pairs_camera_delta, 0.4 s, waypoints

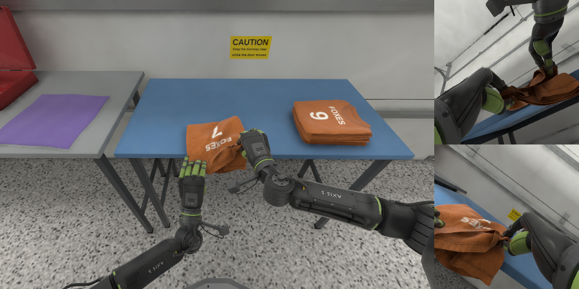R 78 -2 644, -18 -4 98, -16 -98 -7, 0, tips 16 35 125, 21 50 125, 8 49 125, -12 47 121, -28 86 110. L -48 64 625, 9 -70 71, -1 71 71, 2, tips 16 -30 124, 22 -48 125, 6 -48 126, -12 -46 122, -28 -88 110. Base. Head 0 47. Camera 1272, 0 -68 -73

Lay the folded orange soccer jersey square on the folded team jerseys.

R: position x=+0 y=+2 z=-16 rotation rx=+8.6 ry=-1.5 rz=+1.4 thumb thumb_x=+4 thumb_y=+40 thumb_z=-21 index index_x=-2 index_y=-23 index_z=-11 middle middle_x=-4 middle_y=-11 middle_z=-6 ring ring_x=+0 ring_y=+0 ring_z=+0 | L: position x=-9 y=-5 z=-4 rotation rx=-0.1 ry=+3.0 rz=+3.3 grip=-2 thumb thumb_x=+3 thumb_y=-36 thumb_z=-17 index index_x=-3 index_y=+20 index_z=-11 middle middle_x=+0 middle_y=+11 middle_z=-6 ring ring_x=+0 ring_y=+0 ring_z=+0 little little_x=+0 little_y=-1 little_z=+0 | base forward=+0 left=+0 turn_left=+0.0 | head pan=-0.1 tilt=+0.1
